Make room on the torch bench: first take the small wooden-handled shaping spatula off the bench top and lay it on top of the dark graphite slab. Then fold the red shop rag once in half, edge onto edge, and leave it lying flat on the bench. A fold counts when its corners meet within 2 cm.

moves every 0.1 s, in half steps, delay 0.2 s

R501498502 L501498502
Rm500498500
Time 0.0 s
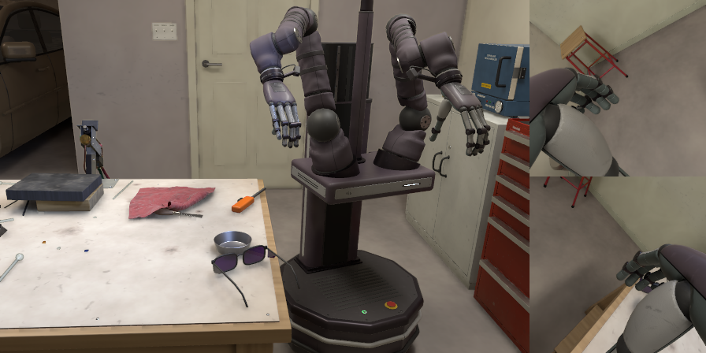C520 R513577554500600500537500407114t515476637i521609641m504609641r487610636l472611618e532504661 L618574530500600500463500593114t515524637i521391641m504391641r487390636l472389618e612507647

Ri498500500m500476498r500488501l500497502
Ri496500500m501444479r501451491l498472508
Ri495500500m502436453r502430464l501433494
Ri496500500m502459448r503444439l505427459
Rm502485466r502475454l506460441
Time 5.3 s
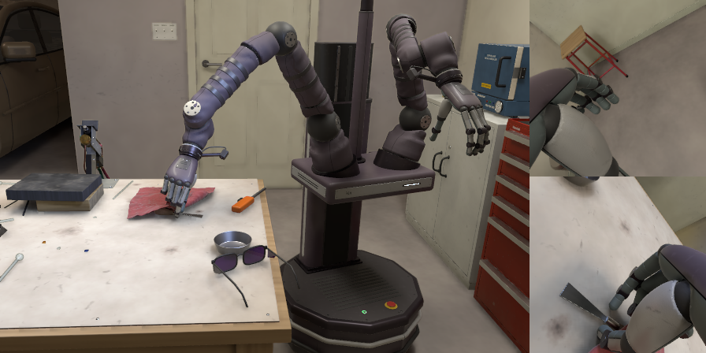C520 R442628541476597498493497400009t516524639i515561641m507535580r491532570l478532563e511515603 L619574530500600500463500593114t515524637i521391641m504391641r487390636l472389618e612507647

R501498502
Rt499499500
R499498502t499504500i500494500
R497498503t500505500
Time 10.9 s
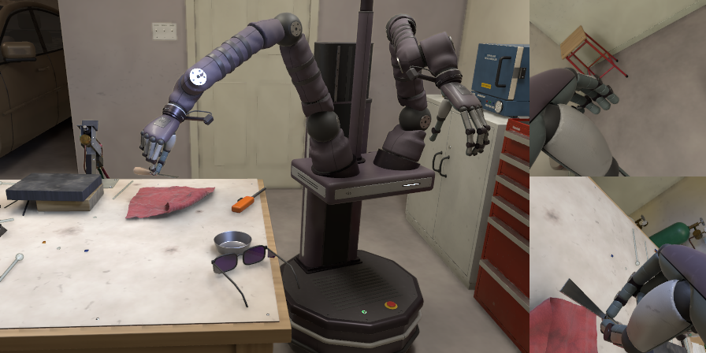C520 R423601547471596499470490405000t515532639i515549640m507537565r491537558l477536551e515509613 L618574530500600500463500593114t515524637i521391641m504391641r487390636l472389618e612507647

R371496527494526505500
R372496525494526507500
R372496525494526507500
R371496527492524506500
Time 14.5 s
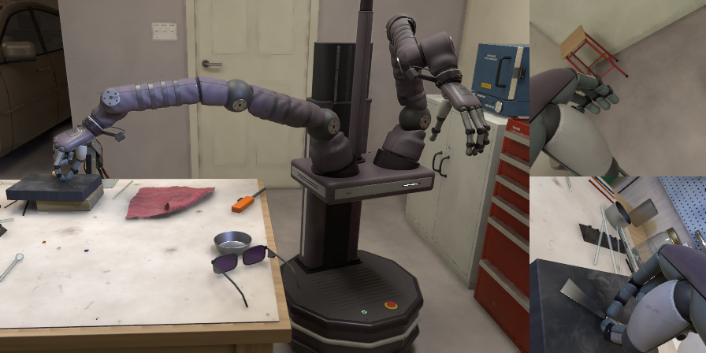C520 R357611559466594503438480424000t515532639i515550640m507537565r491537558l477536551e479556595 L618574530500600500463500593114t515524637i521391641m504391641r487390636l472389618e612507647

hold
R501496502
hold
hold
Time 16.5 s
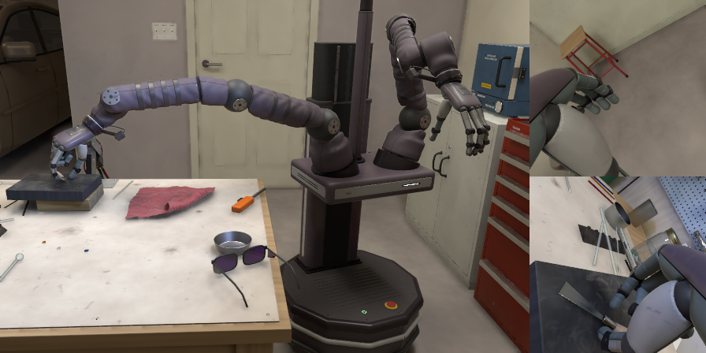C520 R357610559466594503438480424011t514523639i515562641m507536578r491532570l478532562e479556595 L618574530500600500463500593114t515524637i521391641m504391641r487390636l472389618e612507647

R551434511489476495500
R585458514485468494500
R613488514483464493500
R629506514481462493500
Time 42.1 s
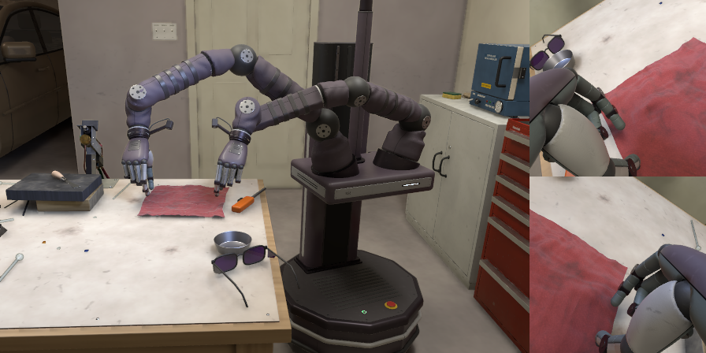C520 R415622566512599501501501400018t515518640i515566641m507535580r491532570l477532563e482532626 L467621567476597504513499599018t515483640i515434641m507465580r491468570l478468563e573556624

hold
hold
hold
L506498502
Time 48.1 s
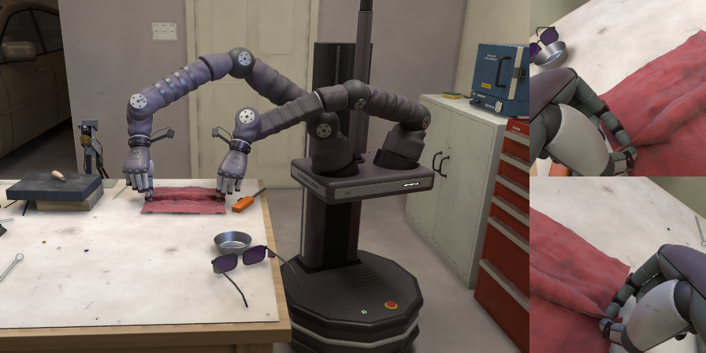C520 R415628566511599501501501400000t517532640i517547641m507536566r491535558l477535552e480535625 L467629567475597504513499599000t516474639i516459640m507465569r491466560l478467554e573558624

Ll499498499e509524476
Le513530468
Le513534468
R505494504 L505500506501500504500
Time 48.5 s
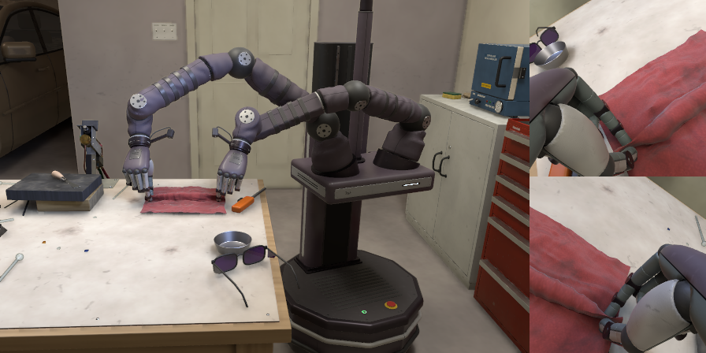C520 R415628566511599501501501400000t517532640i517547641m507538565r491537557l477535552e480535625 L467629567476597504513499599000t516474639i516459640m507462566r491464558l477465552e574559622

R504478507 L505486510501500511500
R504452516e516480494 L506458516501500517500
R502426523e524470490 L506430523500500521500t501487497
R500406529498502499500e531464488 L507406527500500521500t500491498i501507497
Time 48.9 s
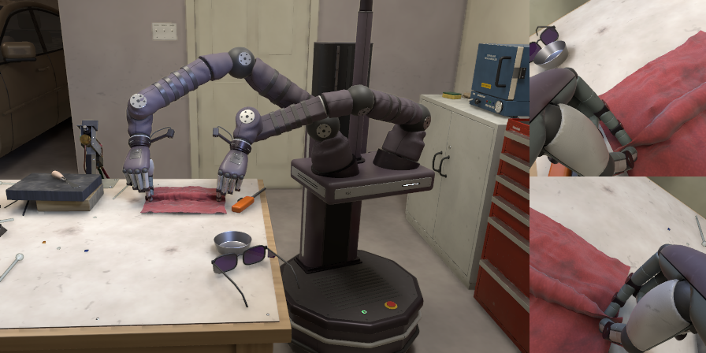C520 R415628566512599501501501400000t517532640i517547641m507538565r491537557l477535552e480534626 L467629567475597504513499599000t515474639i516459640m507462566r491464557l477464552e577561617

R502398530 L506400529502500521500t500493499i501505498r500500501l500501501
R502398530 L506400531503500520500m500501501e541446495
R500402529501500498500e523476492 L506404529503500520500m500501502r500501502l501501502
R501418525 L505420524503500520500t500492498
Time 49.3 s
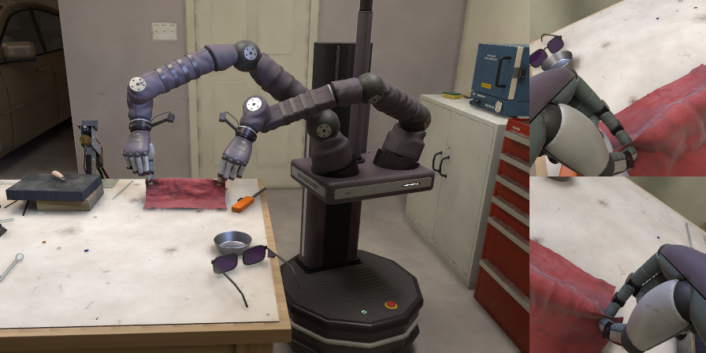C520 R415615570512599500501500400000t517532640i517547641m507538565r491537557l477535552e485528624 L467616571463593505513500599000t515474640i516459640m507462566r491464558l477464552e584550615

R501436519 L505438518503500520500
R503460511 L505462512502500515500m500500501
hold
hold
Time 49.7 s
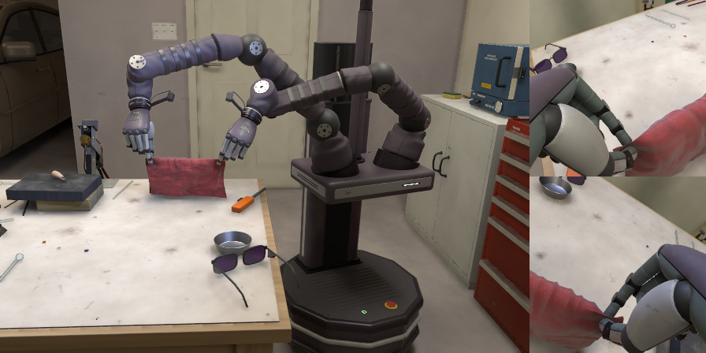C520 R415602574512599500501500400000t517532640i517547641m507538565r491537557l477535552e489524624 L467603575454589505513501599000t515474640i516459640m507463568r491465559l478465554e591542615

hold
hold
hold
hold
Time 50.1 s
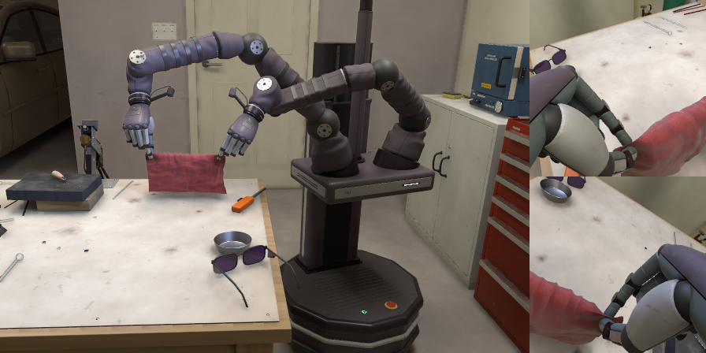C520 R415598575513599500501500400000t517532640i517547641m507538565r491537557l477535552e490523624 L467599576450586506513500599000t515474640i516459640m507463568r491465560l478465554e593541614

hold
hold
hold
hold
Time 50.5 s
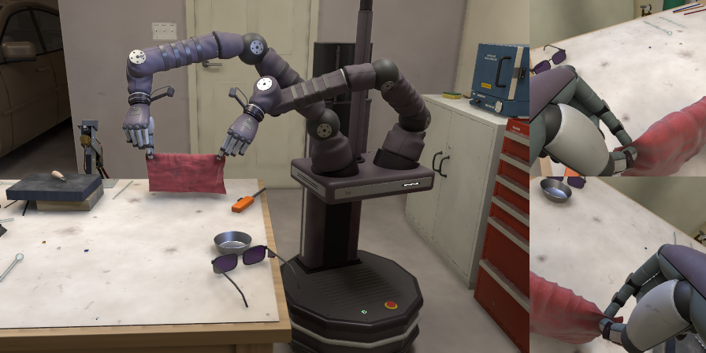C520 R415598575513599500501500400000t517532640i517547641m507538565r491537557l477535552e490523624 L467599576450586506513500599000t515474640i516459640m507463568r491465560l478465554e593541614

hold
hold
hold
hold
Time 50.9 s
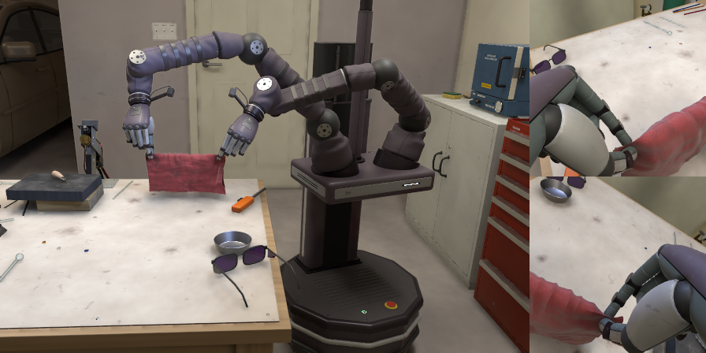C520 R415598575513599500501500400000t517532640i517547641m507538565r491537557l477535552e490523624 L467599576450586506513500599000t515474640i516459640m507463568r491465560l478465554e593541614

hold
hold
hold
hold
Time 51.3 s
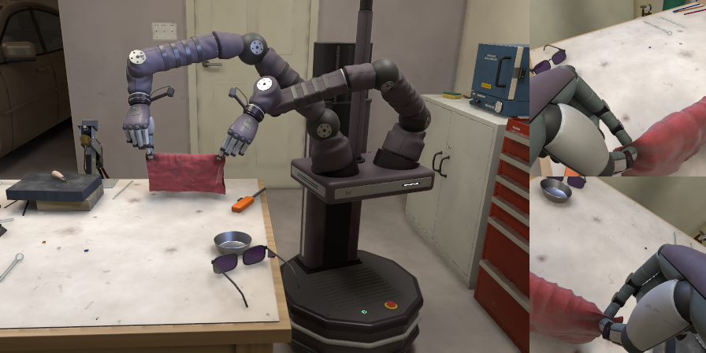C520 R415598575513599500501500400000t517532640i517547641m507538565r491537557l477535552e490523624 L467599576450586506513500599000t515474640i516459640m507463568r491465560l478465554e593541614

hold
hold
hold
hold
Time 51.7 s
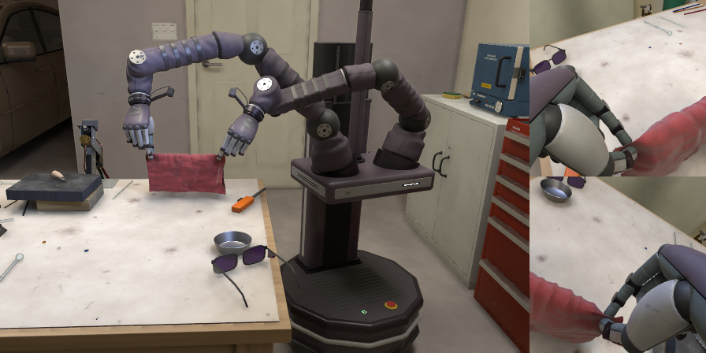C520 R415598575513599500501500400000t517532640i517547641m507538565r491537557l477535552e490523624 L467599576450586506513500599000t515474640i516459640m507463568r491465560l478465554e593541614

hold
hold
R502508486 L502508486
R501518467 L501518469
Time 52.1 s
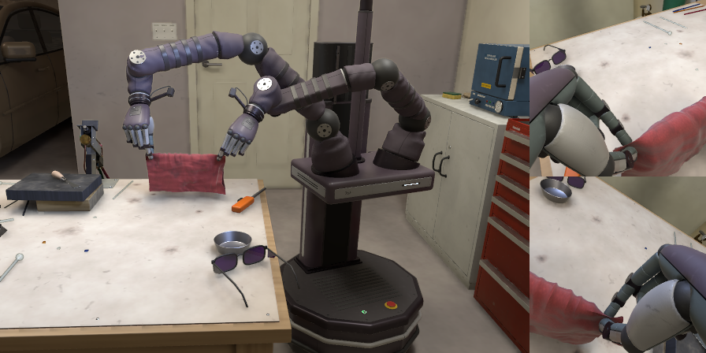C520 R415598575513599500501500400000t517532640i517547641m507538565r491537557l477535552e490523624 L467599576450586506513500599000t515474640i516459640m507463568r491465560l478465554e593541614

R502524444 L502526444
R501526432 L501526432
R503528426 L503528424
R503532424 L503534424
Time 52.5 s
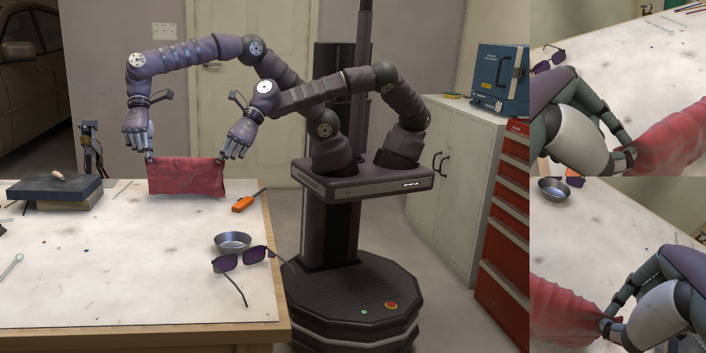C520 R415600572513599500501500400000t517532640i517547641m507538565r491537557l477535552e489525622 L467601573450586506513500599000t515474640i516459640m507463568r491465560l478465554e592543613

R504544430 L504546428499500502500
R502552436 L502554436
R501558446 L501560446
R501560454 L501560454e483558487
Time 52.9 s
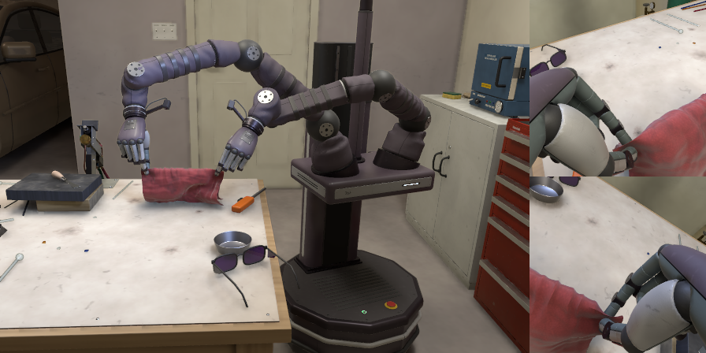C520 R415605560513599501501500400000t517532640i517547641m507538565r491537557l477535552e486529618 L467606561450586506513500599000t515474640i516459640m507463568r491465560l478465554e590550610

R502554465 L502554465e487552488
R503542474 L503544474
R503524484 L502526486
hold
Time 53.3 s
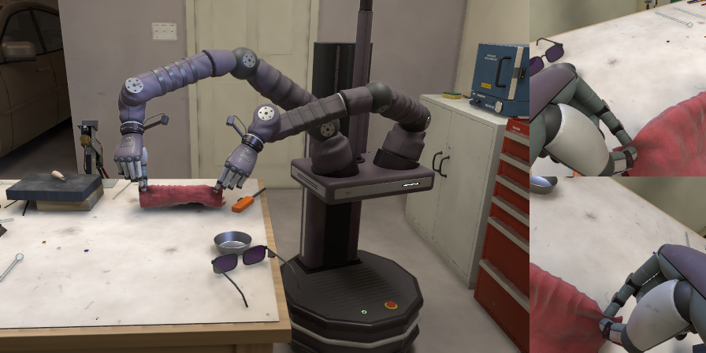C520 R415616550513599501501501400000t517532640i517547641m507538565r491537557l477535552e483534614 L467617551449586506513500599000t515474640i516459640m507463568r491465560l478465554e588558608

hold
hold
hold
hold
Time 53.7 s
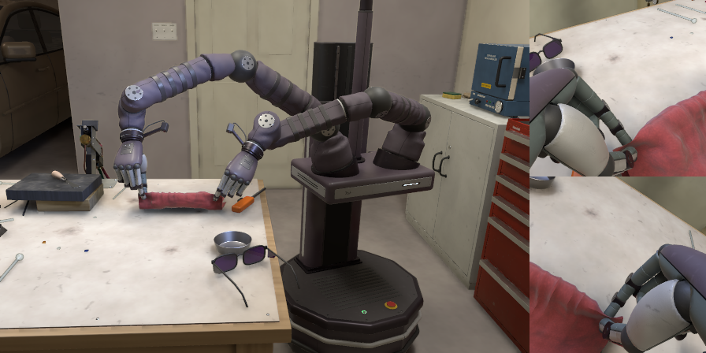C520 R415619548513599500501500400000t517532640i517547641m507538565r491537557l477535552e482536613 L467621549449586506513500599000t515474640i516459640m507463568r491465560l478465554e587561607

hold
hold
R503500490 L503498490
R502500478 L502500480
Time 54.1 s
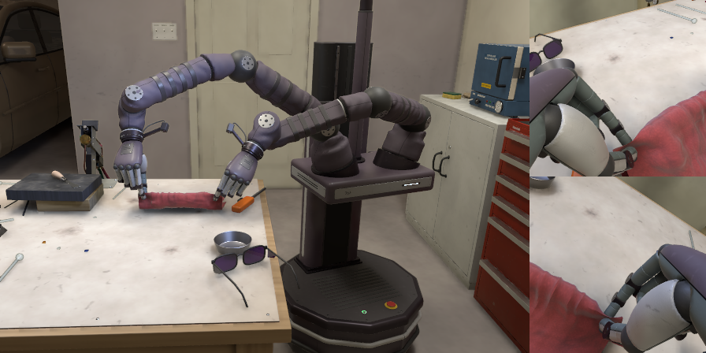C520 R415620548513599500501500400000t517532640i517547641m507538565r491537557l477535552e482536613 L467621549449586506513501599000t515474640i516459640m507463568r491465560l478465554e587561607

R501502467 L503502468
R500502463 L502504465
R502502465 L502502465
R503502468 L501502469
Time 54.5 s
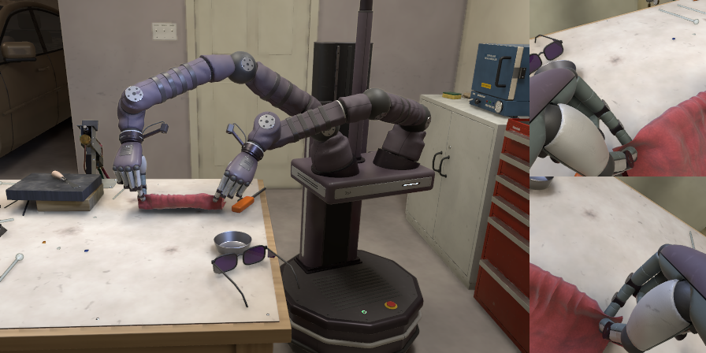C520 R416620546513599500501500400000t517532640i517547641m507538565r491537557l477535552e481537612 L467621547449586506513501599000t515474640i516459640m507463568r491465560l478465554e586563607

R502500480 L502502478
L503500488
hold
hold
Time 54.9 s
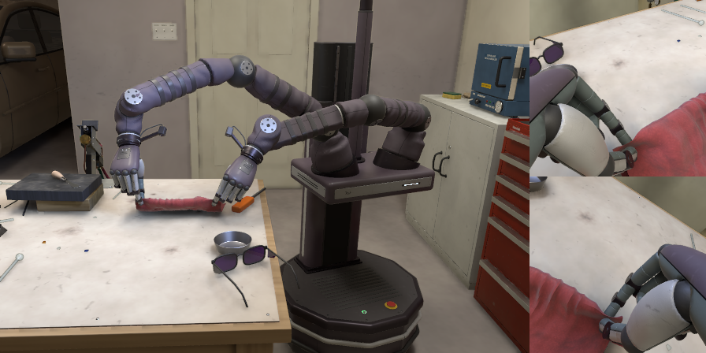C520 R416621540513599501501500400000t517532640i517547641m507538565r491537557l477535552e481540609 L467622541449586506513500599000t515474640i516459640m507463568r491465560l478465554e583568608

R502498501
hold
Rt499514496i500488494m500499501r500499501 Lt500493499i501504498m500501501r500501501l500501501
R502498499t499506498i499497497m500498506r500498505l500498504 L504500501501500504500t500496499i500496499m500502504r500502505l500502504
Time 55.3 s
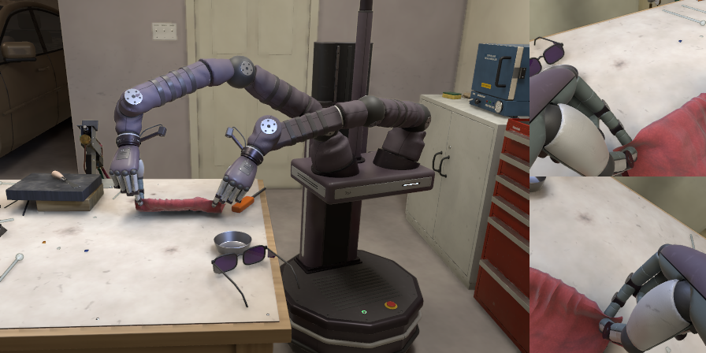C520 R416621539513599500501500400000t517532640i517547641m507538565r491537557l477535552e481540609 L467622540449586506513500599000t515474640i516459640m507463568r491465560l478465554e583569608

R502500494t499497499i499508499m500500508r500499508l500497508 L505500497502500507500t500500499i499487500m500500506r500502507l500503507
R501502488t500493500i500511500m500499508r500497510l500499507 L505504489503500511500t500502500i499485500m500500504r500501507l500502507
R502504480t500492500i500511501r500497508l500499506 L505504483502500513500i499488501m499500503r500501506
R503506474i500505501m499500503r500498504 L506508479501500517500m499500503
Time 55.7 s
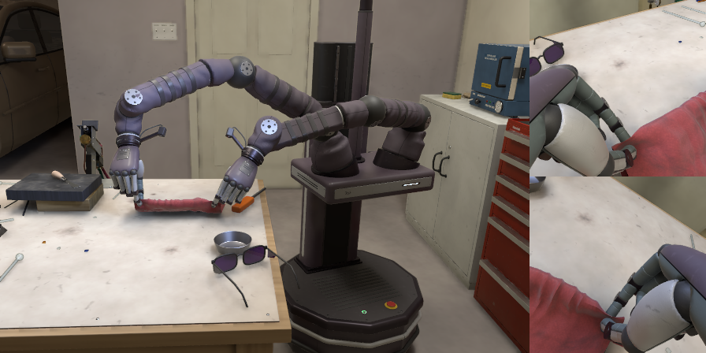C520 R416621539513599500501500400000t515533640i515548640m507536569r491535561l478533555e481540608 L467622540448585506513500599000t515472639i516455640m507465572r491466563l478467557e584568607

R502508471t500499500m499500503 L506510479501500517500i500499500
R501512473i500499500 L506514479502500515500m500500503
R502520478m500500502 L503516484
R501526484m500500502 L502522486m500500502
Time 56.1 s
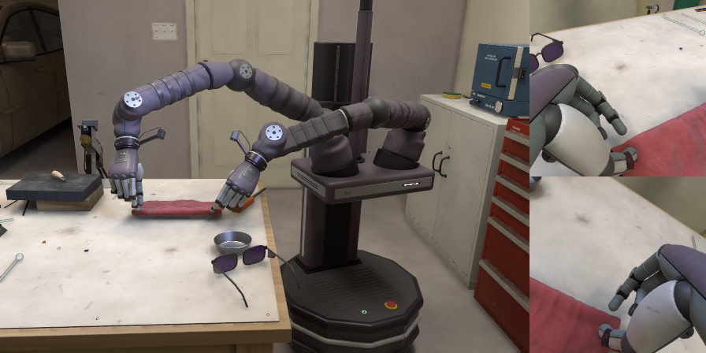C520 R416622535513599501501500400008t515525639i515559641m506536577r491532570l478532562e480542606 L468623536441580507513500599007t515475640i515441641m506464577r491468570l478469562e587569605

R501526490 L502524492m500500502
R502522494 L503520497
R503514497m500500501 L502512501
R502506501
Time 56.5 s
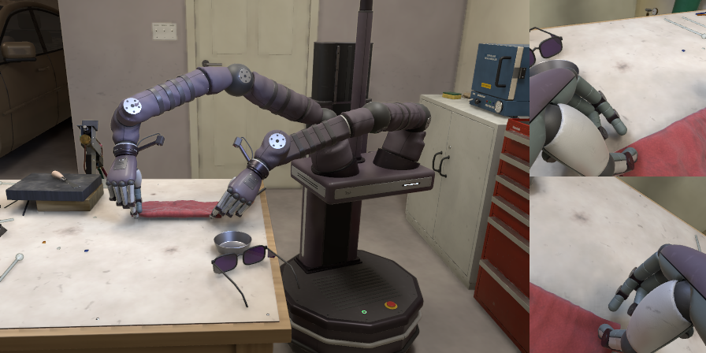C520 R416625532513599501501500400007t515525640i515559641m506535579r491532570l478532562e479546604 L468626534438578508513500599007t515475640i515441640m506465579r491468570l478469562e587573604

hold
hold
L503498503
hold
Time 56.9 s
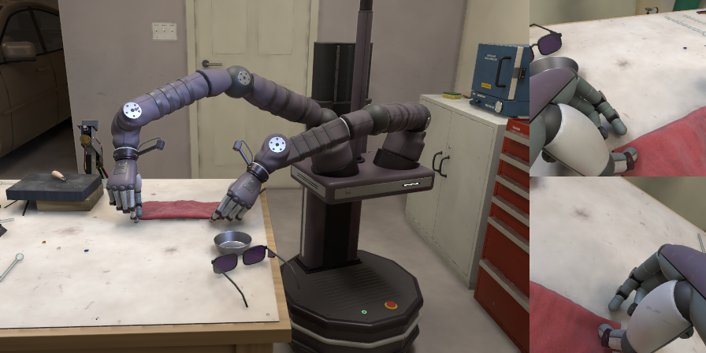C520 R416628531513599500501500400007t515525640i515559641m506535580r491532570l478532562e479547603 L468628533438578508513500599007t515475640i515441640m507465580r491468570l478469562e586574604

R502494501t500494500i500506500 L503496503t500506500i500494500
R502478501t500492500i500508500 L503482503t500508500i500492500
R501458496 L505462504
R501430482 L513434506
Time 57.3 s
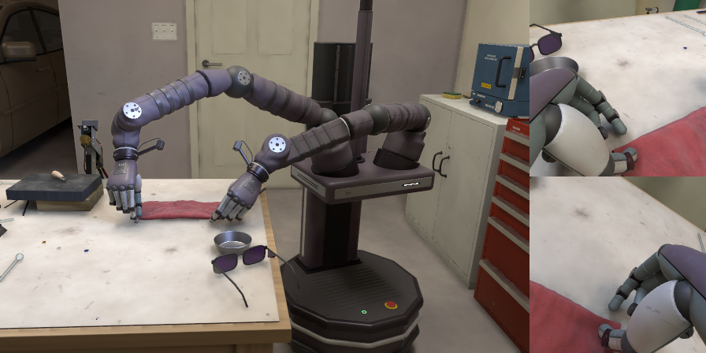C520 R416628531513599500501500400007t515525640i515559641m506535580r491532570l478532562e479547603 L468628533438578508513500599007t515475640i515441640m507465580r491468570l478469562e586574604

R501412461 L524414511e532444489
R503404440 L535402514e551432483
R503408432 L543404519e556426485
R503424438 L539420517
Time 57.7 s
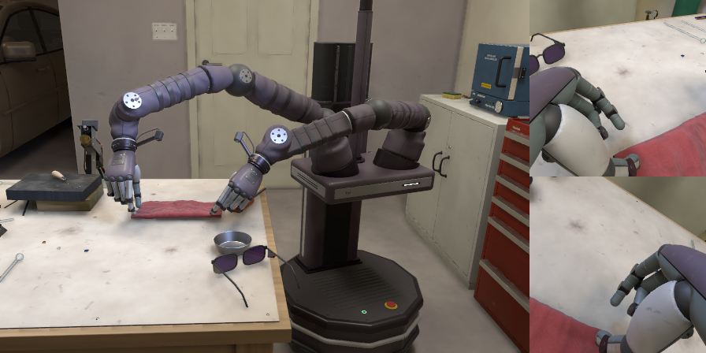C520 R416621529513599500501500400018t515518640i515567641m506535580r491532570l478532562e480545602 L468622533438578508513500599018t515482640i515434640m507465580r491468570l478469562e589569604

R503442453 L531440515
R504466472 L520464510
hold
R502492499
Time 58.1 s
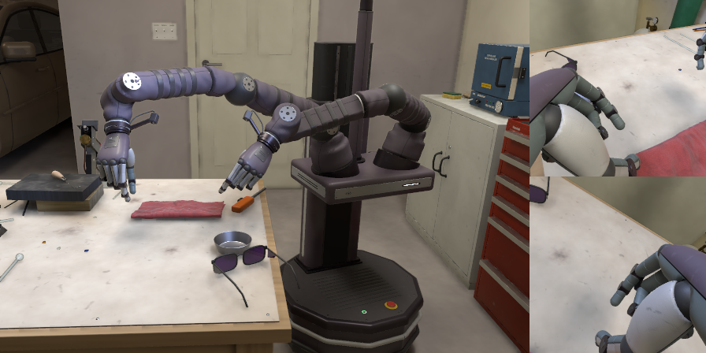C520 R416606518513599501501501400019t515518640i515567641m506535580r491532570l478532562e482552593 L475607536438578508513500599018t515482640i515433640m507465580r491468570l478469562e597557601

hold
hold
hold
hold
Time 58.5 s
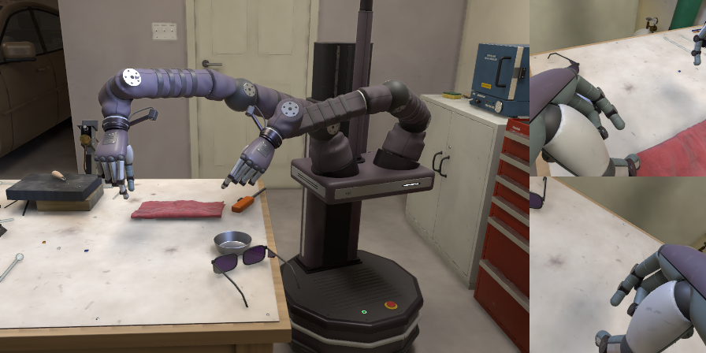C520 R416604516513599500501500400019t515518640i515567641m506535580r491532570l478532562e482555590 L476605536438578508513500599018t515482640i515433640m507465580r491468570l478469562e599555601

L501498504
R503498505
L500498506
hold
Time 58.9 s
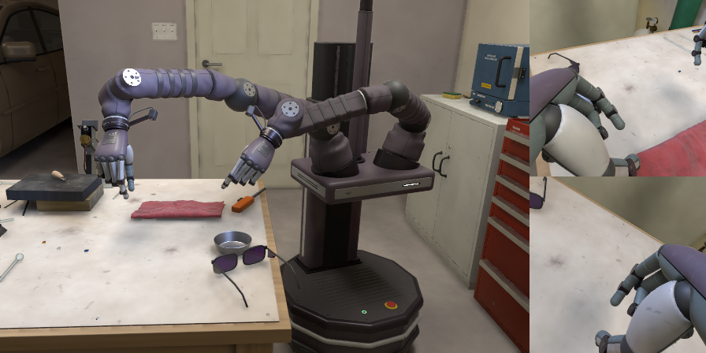C520 R416604516513599500501500400019t515518640i515567641m506535580r491532570l478532562e482555590 L476605536438578508513500599018t515482640i515433640m507465580r491468570l478469562e599555601

R503498505
hold
hold
hold
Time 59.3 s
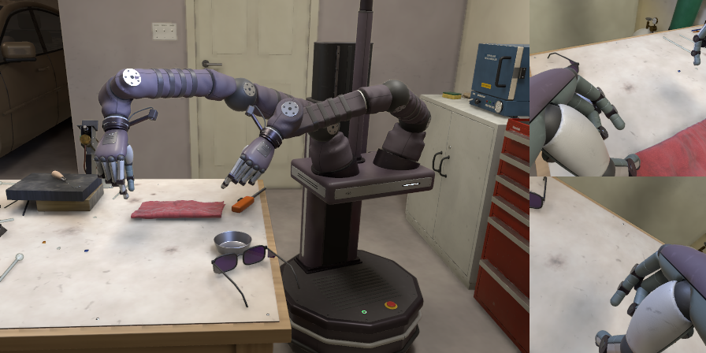C520 R416604516513599500501500400019t515518640i515567641m506535580r491532570l478532562e482554591 L476605537438578508513500599018t515482640i515433640m507465580r491468570l478469562e599555601

hold
hold
hold
hold
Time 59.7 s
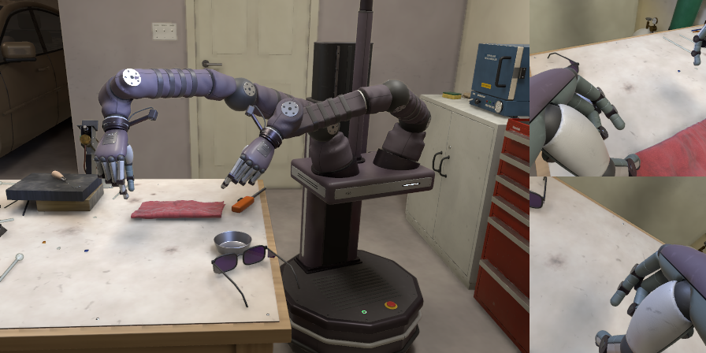C520 R416604516513599500501500400019t515518640i515567641m506535580r491532570l478532562e482554591 L476605537438578508513500599018t515482640i515433640m507465580r491468570l478469562e599555601

hold
hold
hold
hold
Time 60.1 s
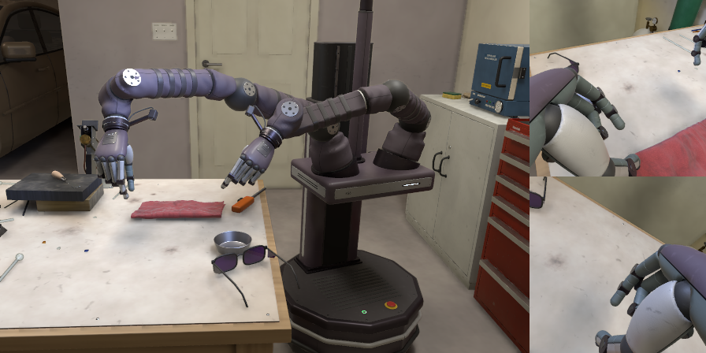C520 R416604516513599500501500400019t515518640i515567641m506535580r491532570l478532562e482554591 L476605537438578508513500599018t515482640i515433640m507465580r491468570l478469562e599555601

hold
hold
hold
hold
